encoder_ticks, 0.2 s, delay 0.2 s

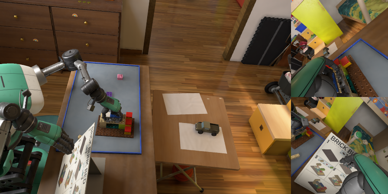R joints 159 63 -68 119 -75 112 -120, 423 -206 1032, 0 0 -100, 100 0 0, 96, tips 15 -12 123, 21 106 124, 4 106 125, -13 107 122, -28 104 102. L joints 131 38 -80 106 71 -88 65, 617 68 856, 0 0 -100, -100 4 0, 38, tips 15 -11 124, 15 -83 125, 6 -45 63, -10 -43 56, -22 -42 51. Torso joints 27. Base. Camera 648 -717 1821, 10 70 -71, 99 -3 11
3857,2759,1278,3401,1195,3318,679,96,15,-12,123,21,106,124,4,106,125,-13,107,122,-28,104,102,3535,2480,1134,3256,2852,1042,2783,38,15,-11,124,15,-83,125,6,-45,63,-10,-43,56,-22,-42,51,27,0,0,2048

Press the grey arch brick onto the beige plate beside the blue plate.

3861,2757,1281,3397,1197,3321,679,96,15,-12,123,21,106,124,4,106,125,-13,107,122,-28,104,102,3537,2481,1137,3259,2851,1040,2782,42,15,-9,124,16,-86,125,6,-44,63,-10,-43,56,-22,-42,51,26,0,0,2048
